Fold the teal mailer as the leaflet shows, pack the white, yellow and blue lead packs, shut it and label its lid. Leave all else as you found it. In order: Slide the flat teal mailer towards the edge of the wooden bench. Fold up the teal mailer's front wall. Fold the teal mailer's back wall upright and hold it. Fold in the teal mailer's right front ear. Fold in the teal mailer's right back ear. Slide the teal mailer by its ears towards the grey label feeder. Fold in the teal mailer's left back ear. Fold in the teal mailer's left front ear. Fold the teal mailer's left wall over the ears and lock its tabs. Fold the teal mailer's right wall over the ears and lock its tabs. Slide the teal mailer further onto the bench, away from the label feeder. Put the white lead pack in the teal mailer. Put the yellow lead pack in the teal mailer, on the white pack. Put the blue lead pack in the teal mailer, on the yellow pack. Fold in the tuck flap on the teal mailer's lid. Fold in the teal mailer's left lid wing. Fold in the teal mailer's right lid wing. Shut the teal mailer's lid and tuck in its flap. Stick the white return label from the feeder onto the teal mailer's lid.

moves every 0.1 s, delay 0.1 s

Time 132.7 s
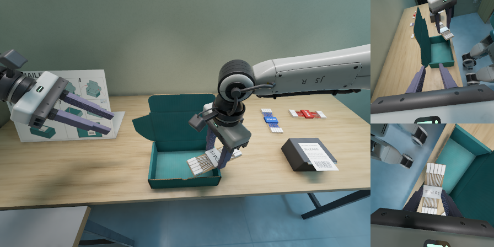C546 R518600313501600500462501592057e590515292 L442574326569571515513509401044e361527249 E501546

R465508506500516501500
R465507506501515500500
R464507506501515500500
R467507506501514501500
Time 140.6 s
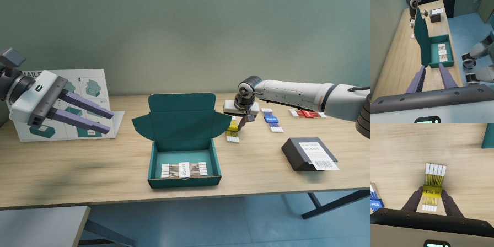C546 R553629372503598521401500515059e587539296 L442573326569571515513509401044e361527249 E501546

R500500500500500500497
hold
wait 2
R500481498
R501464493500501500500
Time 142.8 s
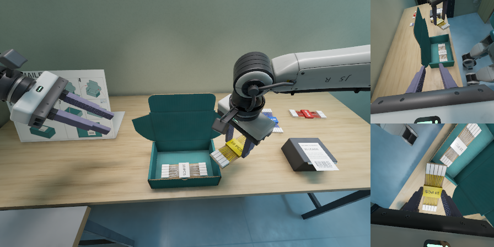C546 R535595319518598511448500586057e596513289 L442574326569571515513509401044e361527249 E501546

R454511497500517500500
R454511497500517501500
R455510497500516501500
R455510497500516501500
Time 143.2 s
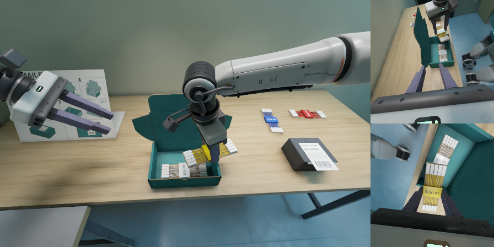C546 R515600318521598506472500596057e575515298 L442573326569571515513509401044e361527249 E501546

R454511497501516501500
R457510498501515501500
R474506498500509501500
R492502500500503501500
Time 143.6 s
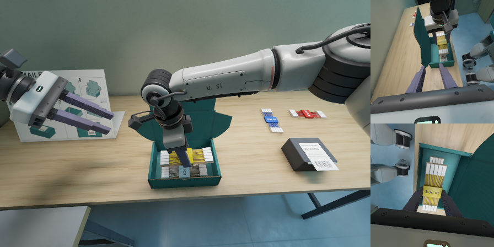C546 R496604316521598501494500600057e555520301 L442574326569571515513509401044e361527249 E501546

hold
hold
R500519500
R500538500
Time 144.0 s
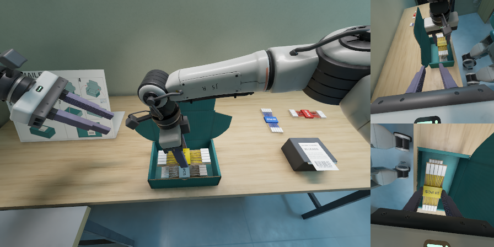C546 R495605317520598501496500600057e553521302 L442573326569571515513509401044e361527249 E501546

R500544500
R500539501501500500500
R500528501
R500516500500500500509
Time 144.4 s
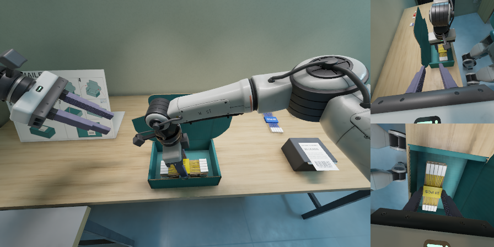C546 R496623317521598501496500600057e551530302 L442573326569571515513509401044e361527249 E501546

R500507500
hold
hold
hold
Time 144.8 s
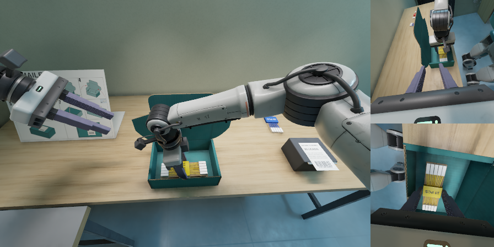C546 R495626317521598501496500600066e550533303 L442573326569571515513509401044e361527249 E501546

hold
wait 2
R500476500e503481499
R501454500500500500518e507471499
R506451500501503501500e515471498
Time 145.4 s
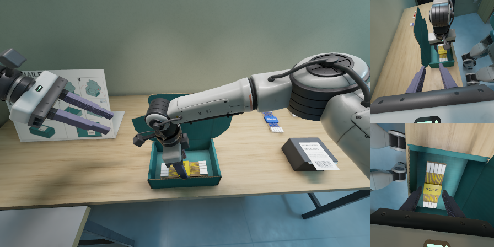C546 R495619317521598501496500600066e550529302 L442573326569571515513508401044e361527249 E501546

R512461500502506502500
R522473500504510504500
R530482500506514506500
R533488501506517506500
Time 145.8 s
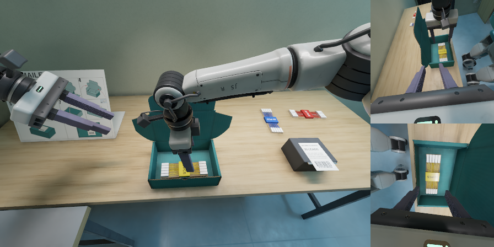C546 R503604317516599504507495600084e561519301 L442574326569571515513508401044e361527249 E501546

R534489502505517506500
R534490503505516506500
R535492506506516506500
R535496511506516506500
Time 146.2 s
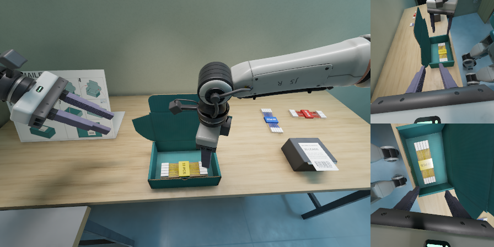C546 R518599318508599510533488594084e581515296 L442574326569571515513509401044e361527249 E501546

R536499516506516505500
R537502520505515505500
R538504523505515505500e532505480
R538506526506515505500e529506480
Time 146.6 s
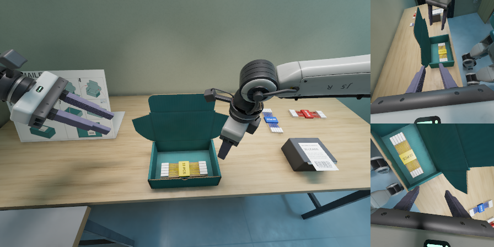C546 R534599325502598517556484582084e599516287 L442574326569571515513509401044e361528249 E501546

R538506527506515505500e526507480
R539507527506515506500
R539506528506515506500
R539506527506515505500
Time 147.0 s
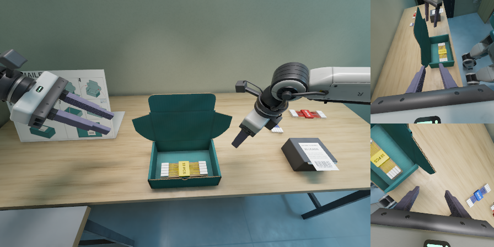C546 R551602337499596526574483565084e611519278 L442574326569571515513508401044e361527249 E501546

R539507527506515505500
R539507527506515505500
R539506527506515505500
R539506527506514506500
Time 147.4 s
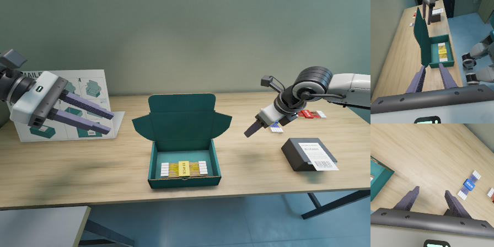C546 R568605349498594535588485545084e618524271 L442574326569571515513509401044e361527249 E501546

R539506527506514506500e507506491
R539506527506515505500e505504493
R539506527506516505500e503506496
R540507526506515505500e502508498
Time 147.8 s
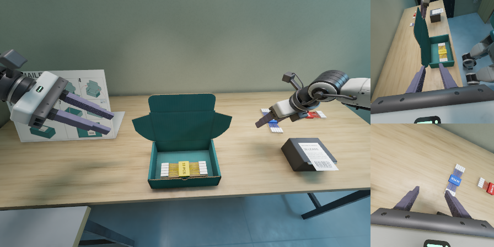C546 R586608361498590543597491523084e621527267 L442574326569571515513509401044e361527249 E501546

R540506527507515505500e501507499
R540506527507515506500
R537505525506514505500
R523503515504509503500
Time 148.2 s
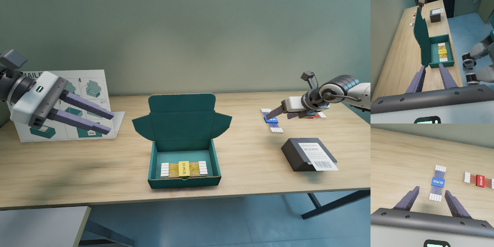C546 R604611372502586551600499499084e621531268 L442574326569571515513509401044e361527249 E501546

hold
hold
hold
R500518512500500499497
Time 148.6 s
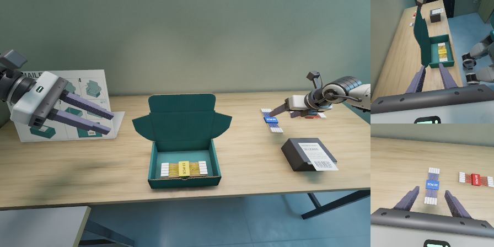C546 R608611375503585553600501494084e621533268 L442574326569571515513509401044e361527249 E501546

R501536523
R500539524
R500531519
R500520513
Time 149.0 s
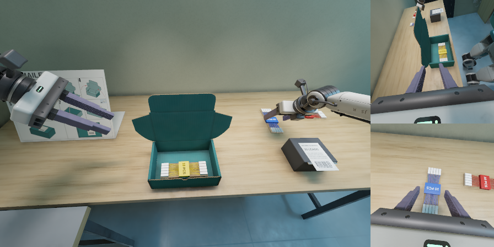C546 R608624383503585553600500494081e614539276 L442574326569571515513508401044e361527249 E501546

R500512508
R500506504
R500502501500500500500
hold
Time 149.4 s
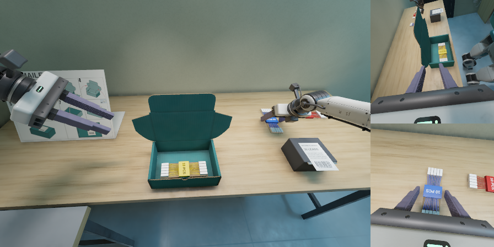C546 R608629386503585553600500494081e610544281 L442574326569571515513509401044e361527249 E501546

R500500500500500500497
hold
hold
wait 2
R500500500500500500497
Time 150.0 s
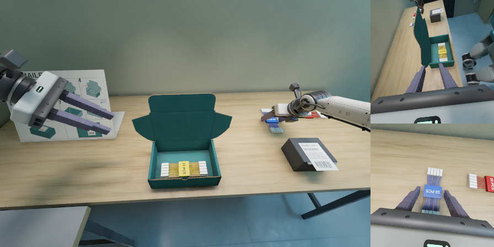C546 R608629386503585553600500494078e609544281 L442574326569571515513509401044e361527249 E501546

hold
R500500500500500500497
hold
R500500500500500500497
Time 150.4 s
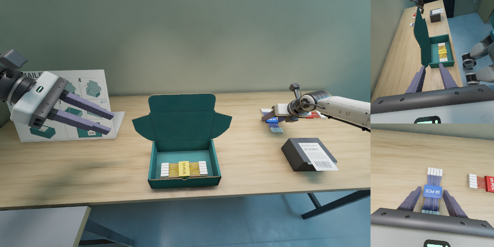C546 R608629386503585553600500494072e609544281 L442574326569571515513509401044e361527249 E501546

hold
R500500500500500500497
hold
R500500500500500500497
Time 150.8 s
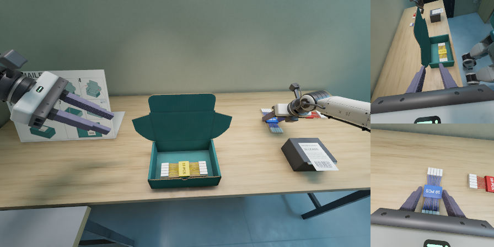C546 R608629386503585553600500494066e609544281 L442574326569571515513509401044e361527249 E501546

hold
R500500500500500500497
hold
R500500500500500500497
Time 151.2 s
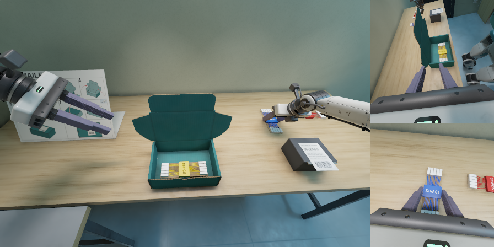C546 R608629386503585553600500494060e609544281 L442574326569571515513509401044e361527249 E501546

hold
R500500500500500500497
hold
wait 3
R499481498
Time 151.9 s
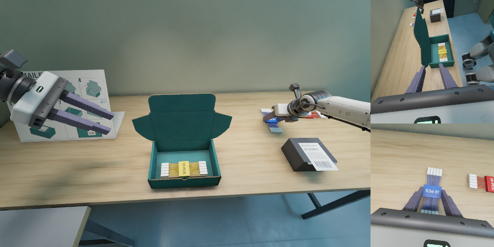C546 R608629386503585553600500494056e609544281 L442574326569571515513509401044e361527249 E501546

R497464495500498500500
R490461486500492500500
R483468476500485500500e522480477
R479471471500482500500e523485473
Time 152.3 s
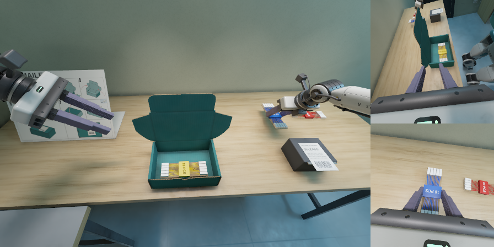C546 R605616382499585553600500502056e615538276 L442574326569571515513508401044e361528249 E501546

R477473468499481500500e519490472
R476476467499480501500e517493473
R475478465500481501500
R474483462500482500500
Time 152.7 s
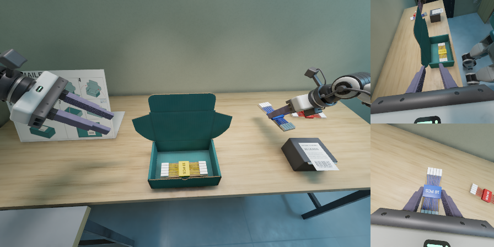C546 R595604368484585551595500530056e623532264 L442574326569571515513508401044e361528249 E501546

R473489459499483500500
R472495456499485501500
R471501453499487501500
R470504452500487501500
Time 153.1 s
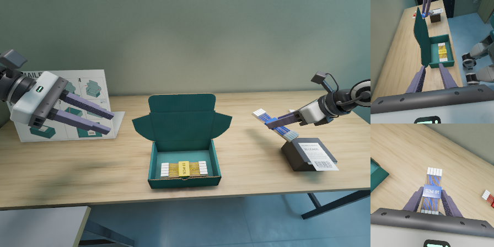C546 R583600349473585546586499552056e629532251 L442574326569571515513508401044e361527249 E501546

R470504451500486500500
R470504451499486500500
R470505452499487501500
R469505456499487501500
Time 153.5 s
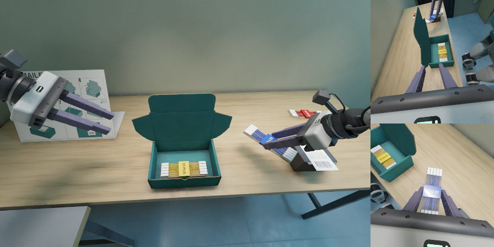C546 R570602328465585540574499568056e632534239 L442574326569571515513508401044e361527249 E501546

R466504463499486500500
R461503474499485500500
R457502483500485501500e496496524 Le500500499
R454501493500484501500
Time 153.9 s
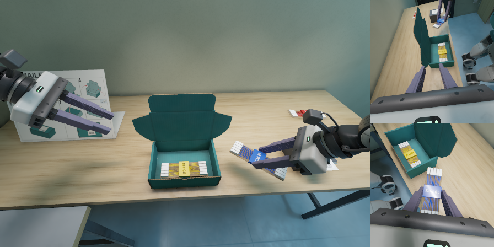C546 R554604314457585531558500582056e633534237 L442574326569571515513509401044e361527249 E501546

R452500500500484500500
R450501503499484500500
R450500504500484500500
R451499504500484500500e474494548
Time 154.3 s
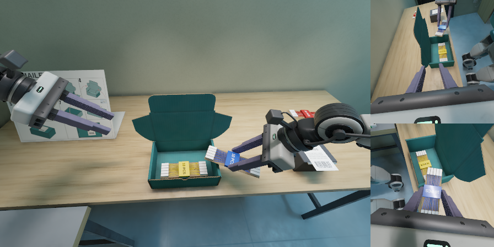C546 R532604314451585519536500593056e627533256 L442574326569571515513509401044e361528249 E501546

R451499504500485501500e469496546
R451499504500485501500e466499543
R451500503500484501500e465501539
R451499504501484501500
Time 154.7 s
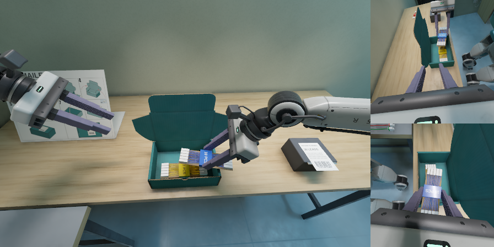C546 R511604315448585506513500599056e614531277 L442574326569571515513509401044e361528249 E501546

R455500503501486500500
R472499502500491500500
hold
hold
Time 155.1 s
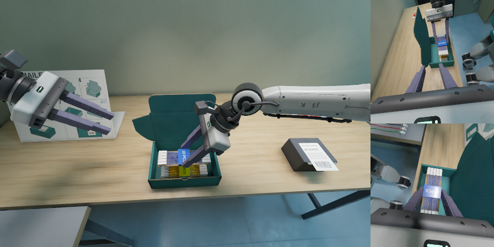C546 R495604317448585497495501600056e599532290 L442574326569571515513509401044e361528249 E501546

hold
hold
hold
R501520500
R501538500
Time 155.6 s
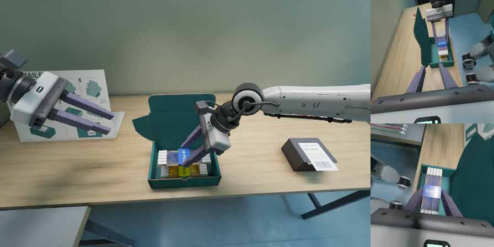C546 R495604317447585497495500600056e599533290 L442574326569571515513509401044e361528249 E501546

R500540500500501500500
R500532501
R500521500
R501513500501500500509
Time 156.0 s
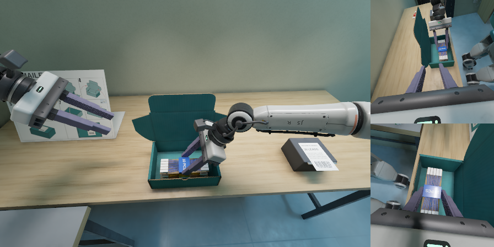C546 R496619317447585497496500600056e598541290 L442574326569571515513509401044e361528249 E501546

hold
R500501500
Re499497501
hold
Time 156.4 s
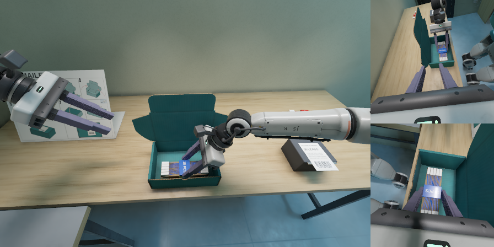C546 R496623317447585498496500600056e597542290 L442574326569571515513509401044e361528249 E501546

hold
hold
hold
R500477500 L505485507500498501497
R502454499500500500497 L509471514500495502500
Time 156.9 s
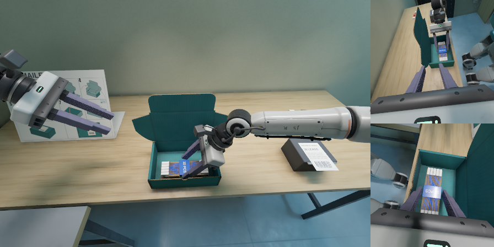C546 R496623317447585498496500600065e597542291 L442574326569571515513509401044e361528249 E501546

R512450495 L511465516501494503500
R523457491499500501500 L512465516501494502500
R530461493499500502500e529484476 L512465517501494502497
R533464498499499503497e529488473 L510468515500495502500e510479514
